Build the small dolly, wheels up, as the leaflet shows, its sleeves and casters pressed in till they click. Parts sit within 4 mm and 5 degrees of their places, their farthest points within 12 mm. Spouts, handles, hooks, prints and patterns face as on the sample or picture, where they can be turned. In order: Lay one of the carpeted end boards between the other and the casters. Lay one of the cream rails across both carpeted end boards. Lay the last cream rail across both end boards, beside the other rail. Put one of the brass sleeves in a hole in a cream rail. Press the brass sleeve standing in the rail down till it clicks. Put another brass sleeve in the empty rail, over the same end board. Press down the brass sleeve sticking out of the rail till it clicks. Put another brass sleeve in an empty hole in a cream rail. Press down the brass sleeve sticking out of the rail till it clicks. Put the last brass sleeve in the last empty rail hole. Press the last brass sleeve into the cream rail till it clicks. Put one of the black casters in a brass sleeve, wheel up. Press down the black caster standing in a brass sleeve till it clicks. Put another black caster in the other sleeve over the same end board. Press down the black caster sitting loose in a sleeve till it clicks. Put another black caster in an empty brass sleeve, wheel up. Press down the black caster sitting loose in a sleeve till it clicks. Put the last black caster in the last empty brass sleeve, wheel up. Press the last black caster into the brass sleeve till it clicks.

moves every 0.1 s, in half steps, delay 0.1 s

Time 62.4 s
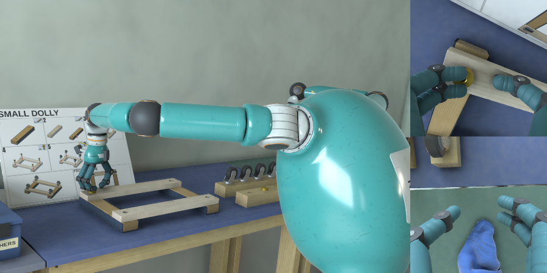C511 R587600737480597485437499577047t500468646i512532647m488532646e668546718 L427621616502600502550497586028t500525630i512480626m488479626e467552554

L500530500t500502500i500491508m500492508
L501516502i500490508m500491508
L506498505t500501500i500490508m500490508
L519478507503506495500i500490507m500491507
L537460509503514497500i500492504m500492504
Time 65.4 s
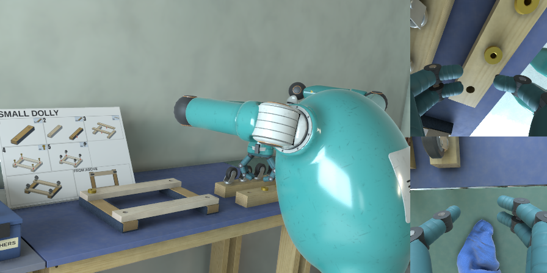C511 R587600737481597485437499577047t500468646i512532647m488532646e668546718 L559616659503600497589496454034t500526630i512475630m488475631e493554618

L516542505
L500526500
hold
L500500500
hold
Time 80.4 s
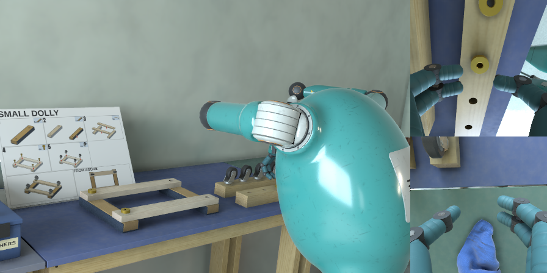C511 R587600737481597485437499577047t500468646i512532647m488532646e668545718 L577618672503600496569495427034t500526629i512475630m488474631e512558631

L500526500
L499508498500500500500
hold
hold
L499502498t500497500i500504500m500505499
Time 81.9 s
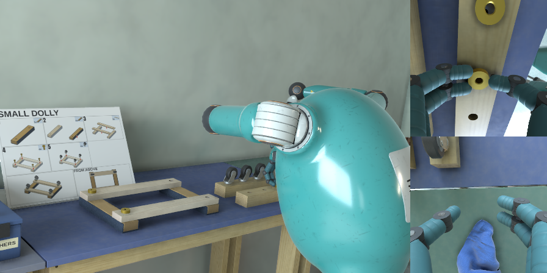C511 R587600737481597485437499577047t500468646i512532647m488532646e668545718 L577623672503600496568495427018t500521630i512486631m488485631e515561632

Lt500485492i500510494m500511494
Lm500511494
L500498500t500486493i500512494m500513494
L500480500
L500460500m500513493
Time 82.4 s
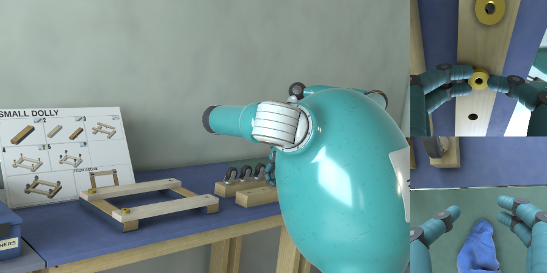C511 R587600737481597485437499577047t500468646i512532647m488532646e668545718 L577623672503600496568495427016t500519629i512486631m488485631e515561632

L496448499
L488442495500496500500t500485492i500513493m500514492
L467452483500486500500t500483490i500514491m500515491
L447466471499476498500t500482489i500516490m500517490
L432480463499470498500t500481488m500518489
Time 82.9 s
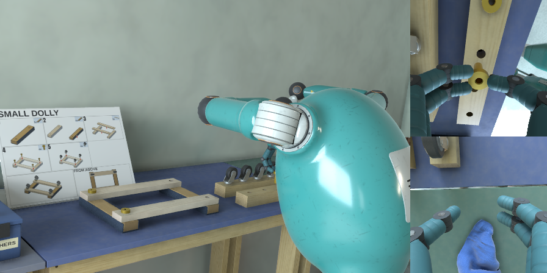C511 R587600737480597485437499577047t500468646i512532647m488532646e668545718 L572610670503600497573496432016t500519629i512486631m488485631e510554631

L425490461498468501500
L420496460498468501500
L418500459500466500500
L416500462500464500500
L416500466498464501500
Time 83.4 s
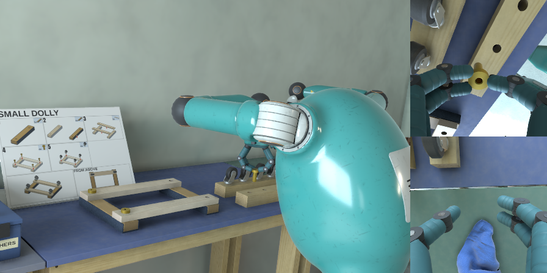C511 R587600737480597485437499578047t500468646i512532647m488532646e668545718 L551608659504600498590495458016t500519629i512486631m488485631e491554616

L416500472498466501500
L416500479498466501500
L414500486500464500500
L413500492500464500500
L411500499499464503500
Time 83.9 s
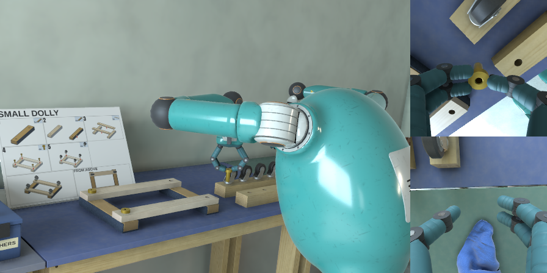C511 R587600737480597485437499578047t500468646i512532647m488532646e668545718 L527608652505600500599495491016t500518629i512486631m488485631e477554598

L411500505499466503500
L411500509500466500500
L408500515500464500500
L411500518500466500500
L414502519501468502500
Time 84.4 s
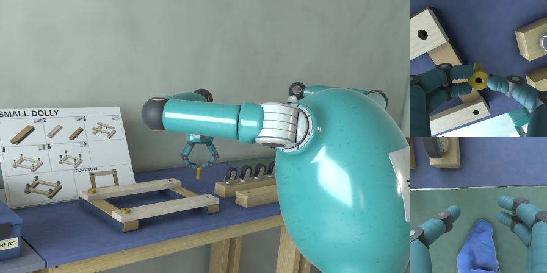C511 R587600737481597485437499578047t500468646i512532647m488532646e668545718 L503608655505600500597495524016t500518629i512486631m488485631e472553586

L420504519501468502500
L428508517501470502500
L445512511500478500500i500517489
L463514508500486500500
L480510504
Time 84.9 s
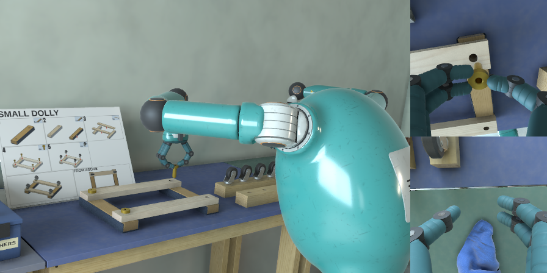C511 R587600737481597485437499577047t500468646i512532647m488532646e668545718 L484610659505600501588495548016t500518629i512486631m488485631e471554584

L494504502501498502500
hold
hold
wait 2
L500500500
L501504502497500499500
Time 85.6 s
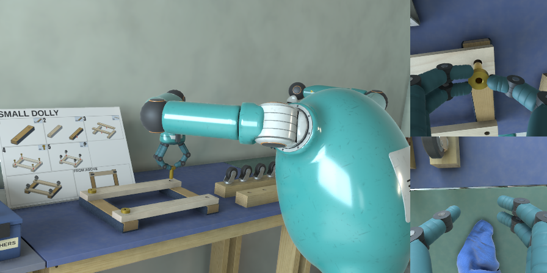C511 R587600737481597485437499577047t500468646i512532647m488532646e668545718 L482611659504600502587496550016t500519629i512486631m488485631e471554584

L501508502
L503510501499500498500
L500512500
L500512500
L500510500
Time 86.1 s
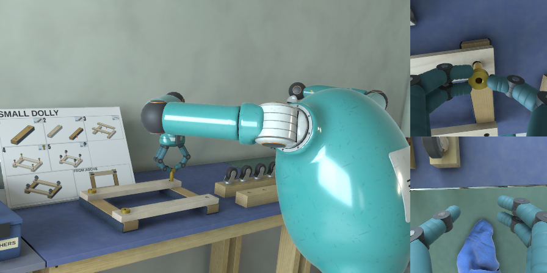C511 R587600737481597485437499577047t500468646i512532647m488532646e668545718 L482613660505600501587495550016t500519629i512486631m488485631e472556585

L500510500
L500512500
L502512499t500481489m500518488
L503510501
L501510502
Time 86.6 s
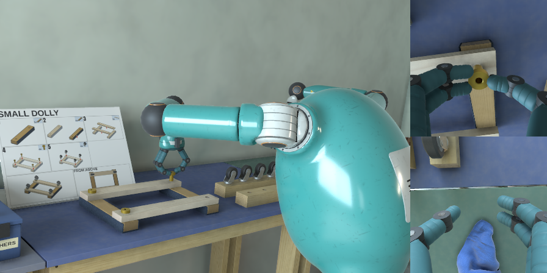C511 R587600737481597485437499577047t500468646i512532647m488532646e668545718 L482617660505600501587495550016t500519630i512486631m488485631e472557585

L500512500
L500512500
L500510500
L500510500
L502510499
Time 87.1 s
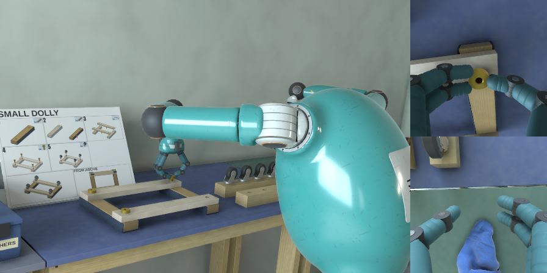C511 R587600737481597485437499578047t500468646i512532647m488532646e668545718 L483620660505600501587495550016t500518630i512486631m488485631e472559585

L502510499
L501508502
L501504502
hold
hold
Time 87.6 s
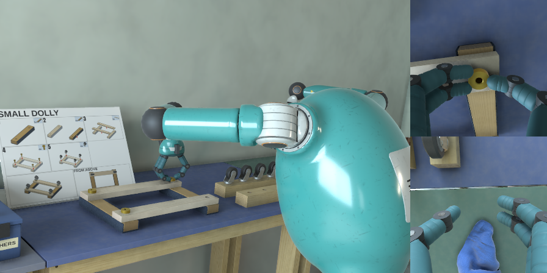C511 R587600737481597485437499577047t500468646i512532647m488532646e668545718 L483622660505600501587495550016t500518630i512486631m488485631e472560585

Lt500490495i500509495m500510495
Lt500499500i500501500m500501500
Lt500502500i500499500m500499500
Lt500503500i500497500m500497500
Lt500504500i500496500m500496500
Lt500508501i500491500m500492500
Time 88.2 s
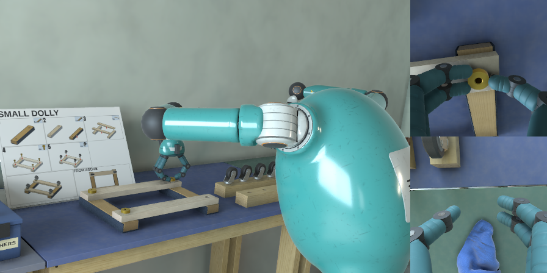C511 R587600737481597485437499578047t500468646i512532647m488532646e668545718 L483622660505600501587495550020t500521630i512484631m488483631e472560585

Lt500505500
Lt500502499m500495499
Lt500499499m500498499
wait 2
Li500499499
L500496500
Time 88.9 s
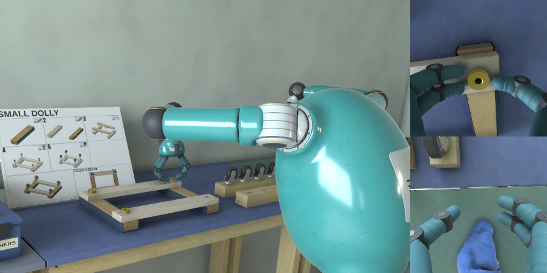C511 R587600737481597485437499577047t500468646i512532647m488532646e668545718 L483622660505600501587495550031t500525629i512476631m488476630e472560585

L500488500
L500482500i500501500
L500480500i500501500
L505484503
L515492508
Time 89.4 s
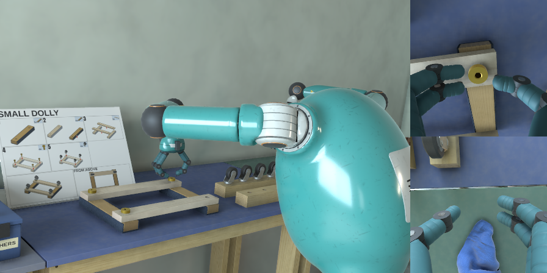C511 R587600737481597485437499577047t500468646i512532647m488532646e668545718 L483618660505600501587495550031t500525629i512477630m488476630e472558585

L523500514
L523502514
L518506511
L509514503
L502520499
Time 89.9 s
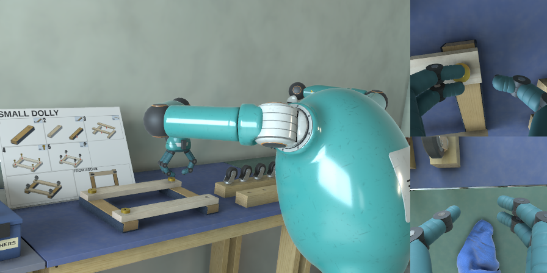C511 R587600737481597485437499578047t500468646i512532647m488532646e668545718 L488618663505600501587495550031t500525629i512477630m488476630e473558589

L497524499
L496526499i500499501m500500501
L497532499
L497534499i500497504m500498504
Li500496505m500497505
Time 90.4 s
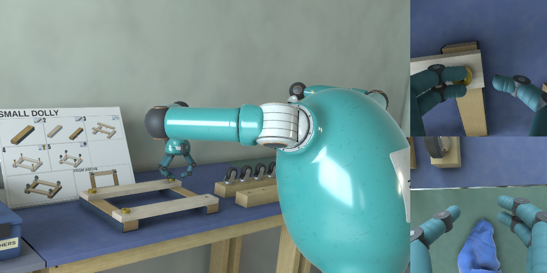C511 R587600737480597485437499577047t500468646i512532647m488532646e668545718 L487621663504600501587496550028t500525629i512480626m488479626e474560589

Li500494507m500495507
Li500493507m500494507
Li500492508m500493508
Li500491508m500492508
L504520499t500502500i500488509m500490509
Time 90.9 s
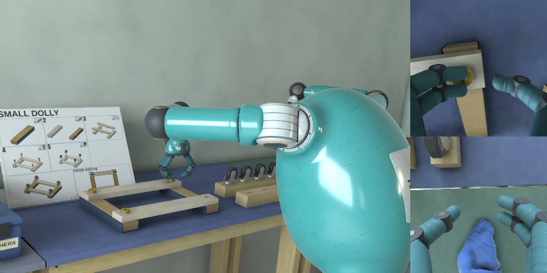C511 R587600737480597485437499577047t500468646i512532647m488532646e668545718 L487621663503600501587497550028t500525629i512480627m488480627e474560589

L506504500i500487509m500489509
L504480501t500501500i500487508m500489508e498482501
L501448497m500490505
L520428502501508497500i500496501m500497500
L554434510501520497500i500505495m500505495
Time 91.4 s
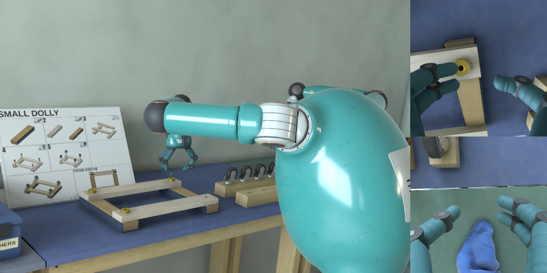C511 R587600737481597485437499577047t500468646i512532647m488532646e668545718 L488613663505600500587496549041t500526629i512467636m488468636e473556589

L579456517500530500500i500508495m500507495
L588478518500536500500i500506495
L590492520500536500500
L590498520500536500500m500501499
L592500519500536500500i500501500
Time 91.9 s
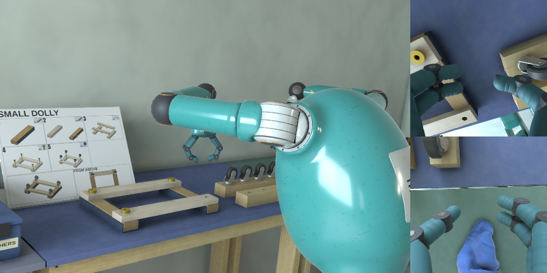C511 R587600737481597485437499577047t500468646i512532647m488532646e668545718 L510604668505600499598496521034t500526629i512474631m488474631e477551598

L591500517499536498500
L590500518499536498500
L590502518502536499500
L592500519502536499500
L592500519500536500500
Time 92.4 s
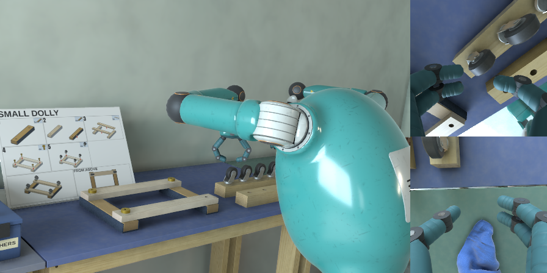C511 R587600737481597485437499577047t500468646i512532647m488532646e668545718 L535604672504600498599495486034t500526629i512475631m488475631e487551612

L590500520500536500500
L590500520502536499500
L591500517501536497500
L591500517500536500500
L590502518500536500500
